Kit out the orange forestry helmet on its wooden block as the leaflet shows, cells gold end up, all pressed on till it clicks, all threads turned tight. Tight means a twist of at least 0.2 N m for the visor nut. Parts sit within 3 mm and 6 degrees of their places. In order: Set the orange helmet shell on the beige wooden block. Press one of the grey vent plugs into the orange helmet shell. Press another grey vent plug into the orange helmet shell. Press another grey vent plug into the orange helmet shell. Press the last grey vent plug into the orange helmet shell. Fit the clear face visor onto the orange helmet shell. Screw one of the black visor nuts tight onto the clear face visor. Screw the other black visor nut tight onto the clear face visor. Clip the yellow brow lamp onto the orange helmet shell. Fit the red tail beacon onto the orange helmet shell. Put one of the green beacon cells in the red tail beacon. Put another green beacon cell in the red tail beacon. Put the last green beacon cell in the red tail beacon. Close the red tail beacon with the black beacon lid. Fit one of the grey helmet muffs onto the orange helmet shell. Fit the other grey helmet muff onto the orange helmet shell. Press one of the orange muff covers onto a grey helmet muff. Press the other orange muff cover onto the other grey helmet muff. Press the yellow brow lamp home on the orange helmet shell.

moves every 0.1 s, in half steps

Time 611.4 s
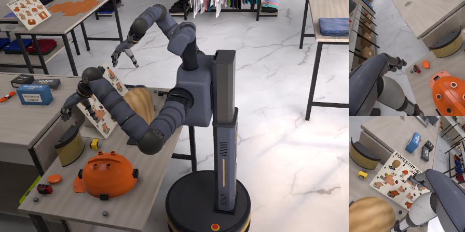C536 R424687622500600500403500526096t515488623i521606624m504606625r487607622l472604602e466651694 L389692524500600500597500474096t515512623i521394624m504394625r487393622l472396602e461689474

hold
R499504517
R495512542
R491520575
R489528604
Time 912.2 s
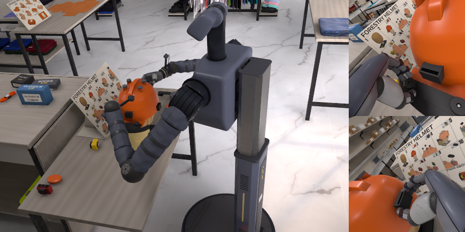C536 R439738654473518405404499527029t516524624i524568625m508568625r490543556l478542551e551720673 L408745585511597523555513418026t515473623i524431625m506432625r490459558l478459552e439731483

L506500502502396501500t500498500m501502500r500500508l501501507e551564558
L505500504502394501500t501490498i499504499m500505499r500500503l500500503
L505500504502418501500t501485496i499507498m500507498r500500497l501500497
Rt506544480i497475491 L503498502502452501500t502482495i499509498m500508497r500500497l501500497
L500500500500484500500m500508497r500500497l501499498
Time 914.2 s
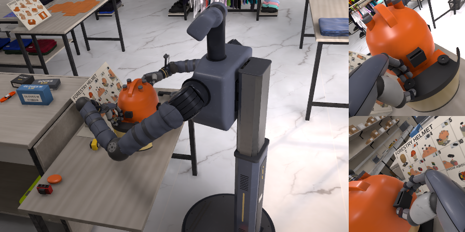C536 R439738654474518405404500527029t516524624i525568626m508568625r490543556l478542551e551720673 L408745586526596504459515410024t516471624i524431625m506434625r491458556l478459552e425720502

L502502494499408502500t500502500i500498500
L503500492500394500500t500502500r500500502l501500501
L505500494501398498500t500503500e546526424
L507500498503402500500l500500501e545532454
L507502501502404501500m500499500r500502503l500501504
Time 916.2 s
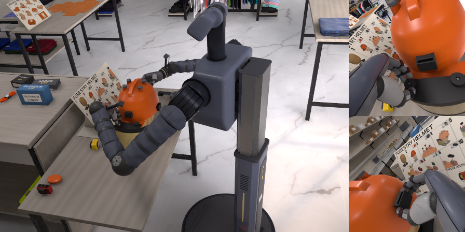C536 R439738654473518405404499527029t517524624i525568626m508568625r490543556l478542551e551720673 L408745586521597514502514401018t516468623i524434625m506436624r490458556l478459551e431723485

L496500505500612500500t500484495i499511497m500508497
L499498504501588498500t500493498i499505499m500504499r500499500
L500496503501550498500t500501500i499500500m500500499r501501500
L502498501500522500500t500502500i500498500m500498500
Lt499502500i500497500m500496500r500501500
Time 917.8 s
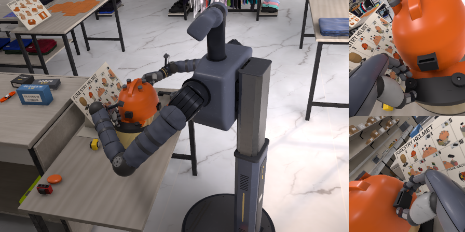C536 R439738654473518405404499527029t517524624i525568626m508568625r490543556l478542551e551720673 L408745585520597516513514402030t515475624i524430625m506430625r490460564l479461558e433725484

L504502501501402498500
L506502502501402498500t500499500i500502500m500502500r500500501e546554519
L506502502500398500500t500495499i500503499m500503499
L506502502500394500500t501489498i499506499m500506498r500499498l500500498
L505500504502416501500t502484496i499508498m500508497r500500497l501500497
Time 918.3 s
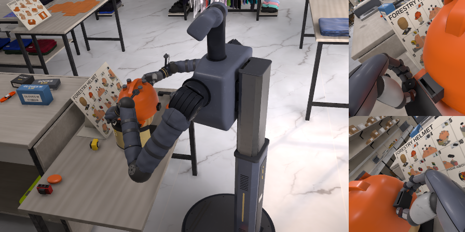C536 R439738654473518405404499527029t517524624i525568626m508568625r490543556l478542551e551720673 L409745586497596527591514461023t515471623i523433625m506433624r490460565l478461559e445740492

L502500504502452501500t502483495i499509498m500508497
L500500500499486502500r500500497l501499497
L498502499497508500500t503485496i499510498m500507498r500500497
L496502499497540500500t503490498i499507498m500504499l500500498
L494502498500574500500t503488497i499508498m500505499r500500497l500500498
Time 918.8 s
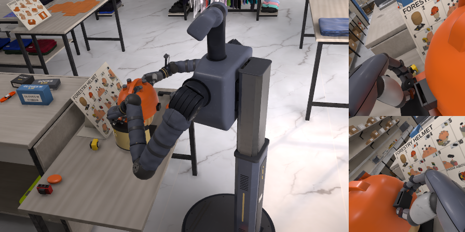C536 R440738654473518405404499527029t517523624i525568626m508568625r490543556l478542551e551720673 L409745586495596527593514467019t515469623i524435625m506436624r491460561l479460555e446741494

L494502498500594500500t501486495l500500498
L494502501502600501500t499483494i499510497m500505498r499499497l500499498
L496500502502598501500l500499498
L496498502503596500500t498485495
L495498503503576500500t499493498i499505499m500502499l501500500
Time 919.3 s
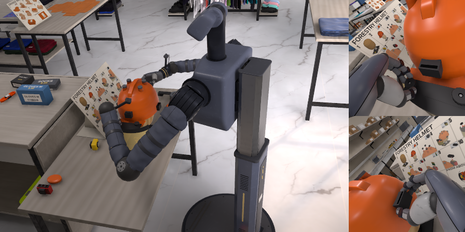C536 R439738654473518405404499527029t517524624i525568626m508568625r490543556l478542551e551720673 L408746585517596521533514407018t519468623i524434625m506437623r490459557l478459552e434725481

L498498503503544500500t499500500i499500500m500499500r501500501l500501501
L502498501502520501500t498501500i500499500m500497501
Lt498502500i500497500m500496501
L502500501500502500500t499502500
Lm500498500
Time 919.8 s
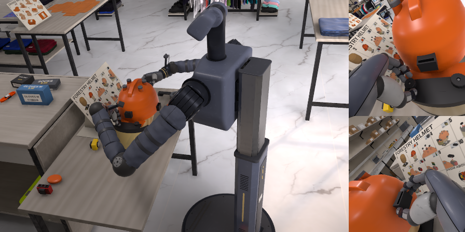C536 R439738654473518405404499527029t517524624i525568626m508568625r490543556l478542551e551720673 L408745586520596518513516402024t518472624i524431625m506434624r491459558l478460553e432724484

hold
Lt500499500i500502500m500501500
L500500497500496500500
L501500498497488500500
L503502500492468504500
L504502501487442507500e511512493
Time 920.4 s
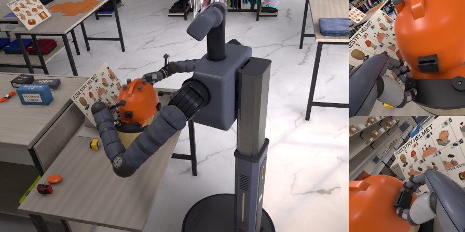C536 R439738654473518405404499527029t517524624i525568626m508568625r490543556l478542551e551720673 L408745586517597517524513404023t518471624i524432625m506435624r491459558l478460553e432724483

L509502502485428509500
L508500503484422510500t500499500i500501500m500501500
L505500504483422509500
L503500505483422509500t498501500m501499501r499501502l501500502
Rm497479492 L503500505487436507500t497503501i500505500m501498501r499500508l501501507
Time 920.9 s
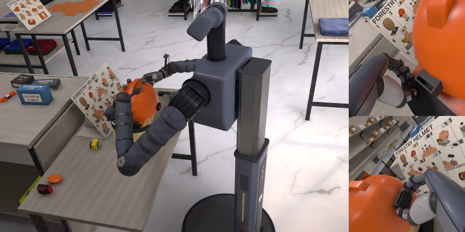C536 R439738654473518405404499527029t517524624i525568626m508568625r490543556l478542551e551720673 L409746586500600508581505441022t517471624i524433625m506435624r491460558l478460553e434731493

L502500504491460505500i500505500
L502500501495482503500i500505500
Lt500494499i500502499m500503499r500500501
L500502500497504500500t502486496i499505498m499507498r500500498l500499498
L500502500500512500500t502479493i498509496m499510496r500500497l500500497
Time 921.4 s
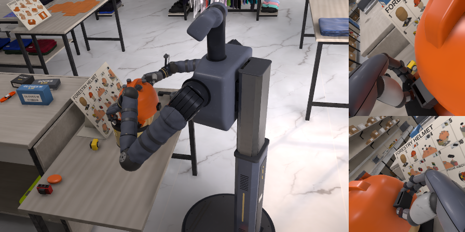C536 R439738654473518405404499527029t516524624i525568626m505568626r490543556l478542551e551720673 L409745586496600504590505456020t515471624i524436625m506436624r490460565l479461559e435732500

L498502499500530500500t502481494i498510497r500500497
L498500499500550500500i498511496m500509497r500500497l501500497
L498500499502562501500r500500497
L498500499502564501500t498482494m500507498l501499498
L498500499502564501500t495481494m500505498r500500497l500500498
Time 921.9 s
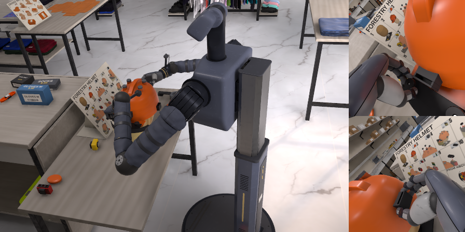C536 R439738654473518405404499527029t516524624i525568626m505568626r490543556l478542551e551720673 L409746586497600505566506425017t520470624i523436625m506439624r490460561l479461555e432727489

L500500500502566501500
L498500499502554501500t491482494r500499497l500500498
L497500498502534501500
L497500500500518500500
Rt504544480 Lt491483494r500499499l500499499
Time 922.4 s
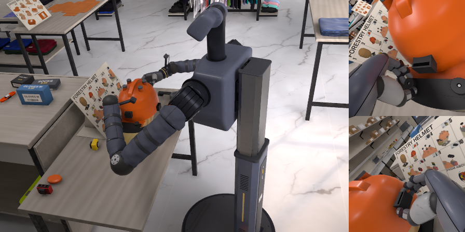C536 R439738654473518405404499527029t516523624i525568626m505568626r490543556l478542551e551720673 L408745586499600507526507404017t520468624i523435625m505438624r490459557l479460552e430722485

hold
hold
Lt490483494r499499499l500499499
hold
L503502500
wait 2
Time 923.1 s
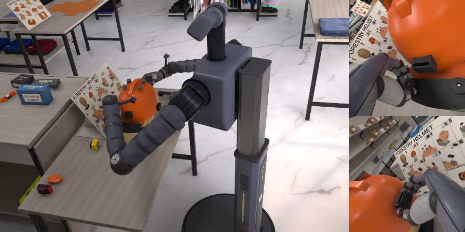C536 R439738654473518405404499527029t516524624i525568626m505568626r490543556l478542551e551720673 L408745586499600506526506404018t518469624i523435625m505438624r490457556l478459551e430722485

Lt493484494i499512497
Lt495492498i500506499m501503499
Lt500501500i500500499m500499500
Lt500502500i500498500m500498500
Lt499503500i499497500m500497500
Lm500498500
hold
Li500501500
Lt499502500
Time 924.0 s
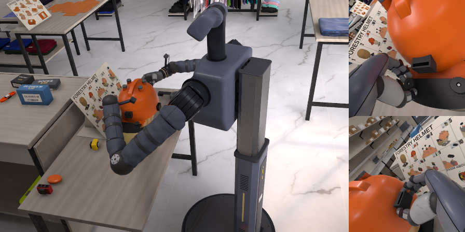C536 R439738654473518405404499527029t516524624i525568626m505568626r490543556l478542551e551720673 L409745586499600506525506403023t518471624i523432625m505435624r490457556l478459551e430722485

L500502500500496500500
L500502500500488500500
L502502501500470500500t499502501
L502502501500450500500t499502501
L503502502501440498500
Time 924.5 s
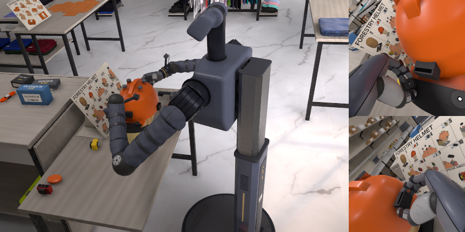C536 R439738654473518405404499527029t516524624i525568626m505568626r490543556l478542551e551720673 L409745586498600506550506414024t516473624i523433625m505435624r490457556l478459551e431724486

L503502502501436498500i500501500m500501500
L503502502498434499500t502500500
L503502502498434499500t499501500i501501500m501500500r500501502l500501502
Rt503543480i495474490m500479491 L502502504500446500500t499496500i501505500m501503501r500502510l501502509
L502502501500464500500
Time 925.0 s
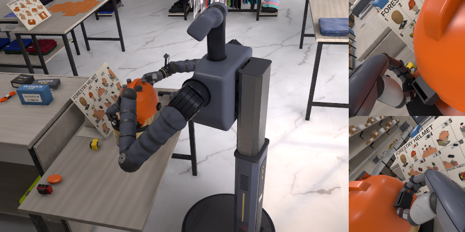C536 R439738654473518405404499527029t515524624i523568626m505568626r490543556l478542551e551720673 L409745586496600505588506452022t514472624i524436626m506436625r490460562l479461556e434731497

L502502501499482502500t500495500i500505500m500501501l501501506
Lt501494499i499504499m500503499
L500504500498502499500t503483495i498509497m500509496r500500498l500500498
L500504500500512500500t504472489i498514494m499514493r500500497
L497504500500530500500t504471488i498515494m499514493l501500497
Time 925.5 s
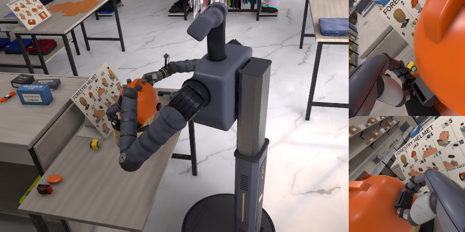C536 R439738654473518405404499527029t514524624i522568626m504568626r490543556l478542551e551720673 L409745586496600504587506451017t515469624i524437625m505437625r490460563l478461558e435732499

L498504499500550500500t504471488i497516494m499515493r500500497l501499497
L498502499500562500500i497517494r500500497
L498502499502564501500t500472488l500500498
L499502502502566501500t497472488i498519493m501512495r500499497l500500498
L499502502502566501500
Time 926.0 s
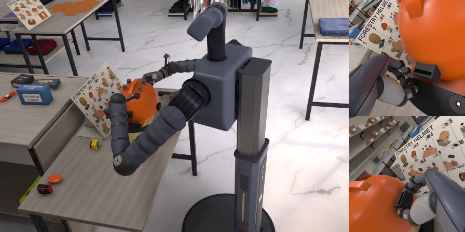C536 R439738654473518405404499527029t514524624i522568626m504568626r490543556l478542551e551720673 L408746586498600505547506412014t523468623i525436625m504441624r490459559l479460554e432725487

L499500502503554500500t492473489r500499497l500499498
L500500503503536500500t490473489m501508496l500499498
L503500505502520501500t489475490i495518494m501506498r500499498
Lt488477491i496516495m501504498l500499499
Lt487478491m501503498r500499499l500499499
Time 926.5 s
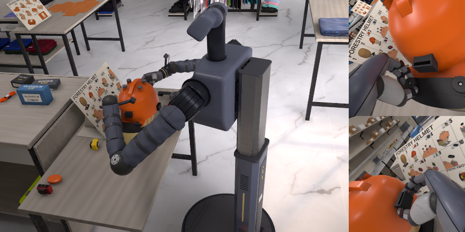C536 R439738654473518405404499527029t514524624i522568626m504568626r490543556l478542551e551720673 L408745586499600507526507404016t521468624i524436626m505440625r490458557l478459551e430722485

Lt487480493r500499499
L502502501t488481493i498515495
Rt503543481i499474490m501479490 Lt492482494i498514496
Lt495491497i499506498m500503499
Lt501500500i499500500m500499500
Lt501501500i500498500m500498500
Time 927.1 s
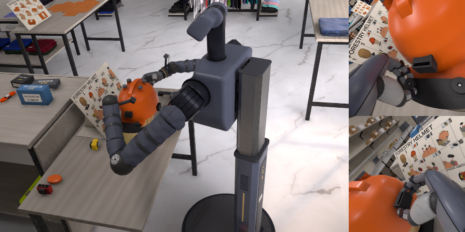C536 R439738654473518405404500527029t515523624i525568626m506568625r490543556l478542551e551720673 L408745586499600507526507404018t519470624i525435626m505439625r490457556l478458551e430722485

Lt500502500i500497500m500497500
Lt500503500i500496500m500496500
Lt500504500
Lt500504500m500497500
Lt500504500m500499500
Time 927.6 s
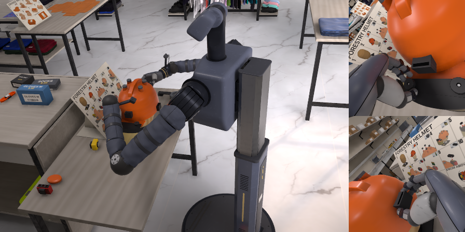C536 R439738654473518405404500527029t515523624i525568626m506568625r490543556l478542551e551720673 L409745586499600507525507403026t519472624i524430626m505433625r490457556l478458551e430722485

Lt500505500
hold
L500502500500496500500
L500502500500488500500t500503501
L503502500500470500500
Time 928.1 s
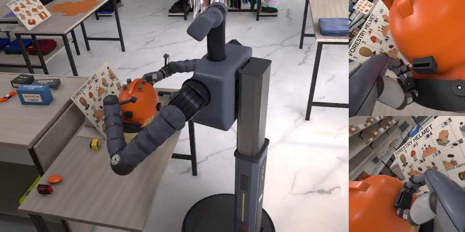C536 R439738654473518405404500527029t515523624i525568626m506568625r490543556l478542551e551720673 L408745586499600507532507405029t519475624i524430626m505433625r490457556l478458551e430722485

L503502500498450499500t498504501i499502499m501500500r500501503l500501502
L503502502498438499500t496501500i499503499r500503510l501503509
L503502502500436500500t497494499i499506499m501503499r500502508l501502507
Rt504544480m499479491 L503502502500446500500t500484497i499510498m500507498r500500503l501501503
L502502501500464500500t503472491i498515495m500513495r500500497l501499498
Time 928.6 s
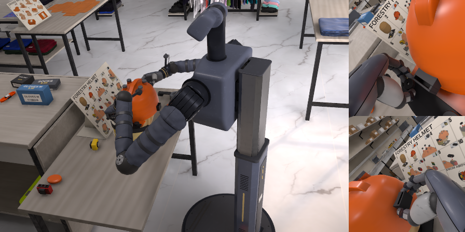C536 R439738654473518405404500527029t515523624i525568626m507568625r490543556l478542551e551720673 L409745586497600505574506433020t515470623i524436625m506435624r490459563l479461558e433728491

L500502500500482500500t503471488i498516494m499515494r500500497
Lt504472488r500500497l501500498
L500500500500502500500t504471488i498518494m499516493r500500497l500500498
L500500500500512500500l500500498e496490486
L498500499502530501500r500499497l500500498
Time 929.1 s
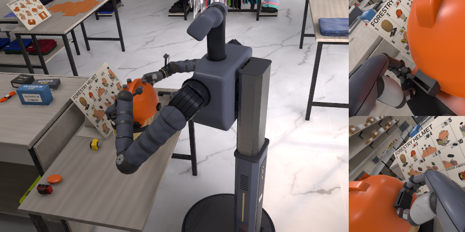C536 R439738654473518405404500527029t515523624i525568626m507568625r490543556l478542551e551720673 L409746586497600505574506433016t515469623i525438625m505437624r490460559l479460554e433729492

L498502499500550500500t503474490i496514496m501513495l500499498
L498502499500560500500t501479492i496511496m501510496r500499498l500499498
L498500499502564501500t501475490i496514494m501511495r499499498
L498500499502554501500t500472488i497517493m500512494l500499499
L500500500502534501500t498471487i498518493m500512494r499499499l500499499
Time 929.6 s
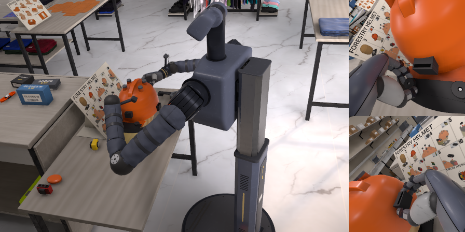C536 R439738654473518405404500527029t515523624i525568626m507568625r490543556l478542551e551720673 L408746586499600506530506405016t522468623i523436625m506440623r490458556l478459551e430722484

L502500501502518501500t496471487i498519493m500511495r500499499
Lt494471487
Lt493471487m500510496r500499500
hold
Lt495473489i498518494m500509496
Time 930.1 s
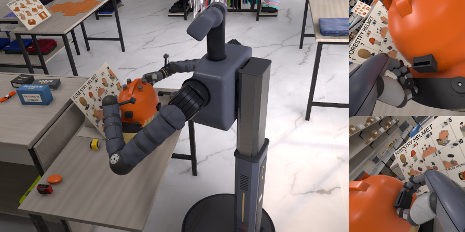C536 R439738654473518405404500527029t515523624i525568626m507568625r490543556l478542551e551720673 L408746586499600507525507404015t522468623i523436625m506440624r490457556l478458551e430721484

Lt496486496i499509498m500505498
Lt501500500i499500500m500500499
Lt500501500i500498500m500498500
Lt500502500i500497500m500497500
Lt499502500i500497500m500497500
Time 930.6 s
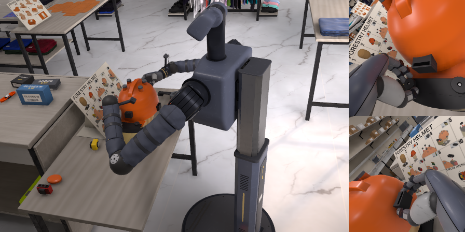C536 R439738654473518405404500527029t515523624i525568626m507568625r490543556l478542551e551720673 L408746586499600507525507403021t523471623i523433625m505437624r490457556l478458551e429721484

Lt499502500i500498500
Li500500499
Lt500502500i500501500
Li500501500
Lt500502500
L500500500500492500500t500502500
L500498500498480499500
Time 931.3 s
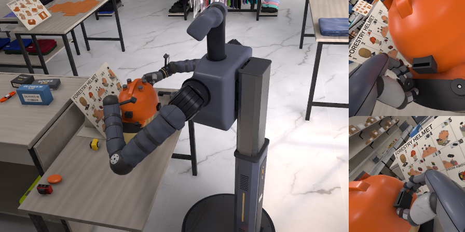C536 R439738654473518405404500527029t515523624i525568626m507568625r490543556l478542551e551720673 L408746586499600507529507405024t522473623i523433625m505436624r490457556l478458551e430721484

L503492500498474499500
L504484501500474500500
L502472501500480500500t500499500
Rt505544481 L500458500
L500464500t498500501m500499501r500501502l500501501
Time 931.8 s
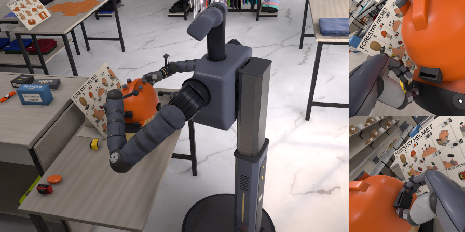C536 R439738654473518405404500527029t515523624i525567626m507568625r490543556l478542551e551720673 L409739586498600506545506411024t522473623i523433625m505435624r490457556l478458551e429721486

Lt496501501i500499500m501497501r500503504l500500503
Lt495502501m501497501r500502506l500501503
Lt496502501m501497501r500501503l501502506
Lr500500502
L501502498500492500500t498501500i500499500r500500502l500500503
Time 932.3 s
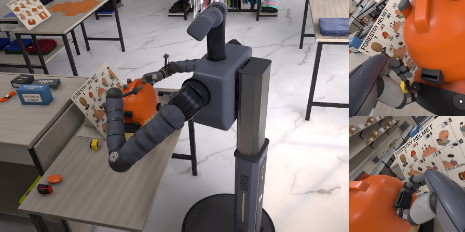C536 R439738654473518405404500527029t515523624i525567625m507568625r490543556l478542551e551720673 L409738586498600506545506411029t516475624i523432625m507432625r490459561l478461557e428720487

L501506498500480500500l500500502
L500510500500466500500t499500500r500500502
L502514501500456500500r500500502
L502516501500452500500r500500502
L500514500500454500500r500500502
